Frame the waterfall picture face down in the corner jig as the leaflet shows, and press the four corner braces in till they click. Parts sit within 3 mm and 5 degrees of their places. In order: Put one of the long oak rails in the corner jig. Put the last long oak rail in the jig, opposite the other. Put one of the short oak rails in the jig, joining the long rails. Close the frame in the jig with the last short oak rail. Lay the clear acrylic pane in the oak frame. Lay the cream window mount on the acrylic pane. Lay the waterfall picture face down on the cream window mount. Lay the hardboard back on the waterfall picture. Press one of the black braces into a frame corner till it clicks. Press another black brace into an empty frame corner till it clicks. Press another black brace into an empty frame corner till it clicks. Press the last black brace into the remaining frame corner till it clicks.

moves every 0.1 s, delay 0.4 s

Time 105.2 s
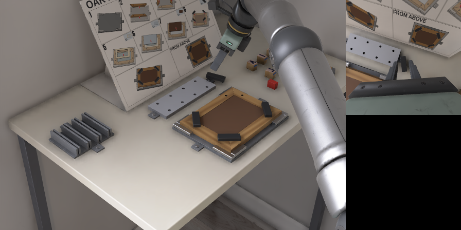C537 R529691562462592513534500594029e558624465

R501521500
R500517499501500500500
R500510500
hold
hold
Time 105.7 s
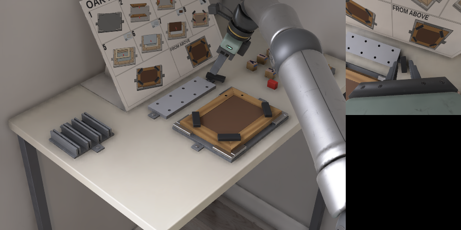C537 R529695562461591513533501594029e558626465

hold
R500500500500500500470
hold
hold
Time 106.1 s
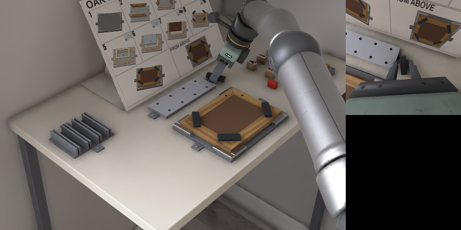C537 R529700562461591514533500594029e558628466

hold
R500495500
R500487500
R502479494500498500500
R506475483499493498500
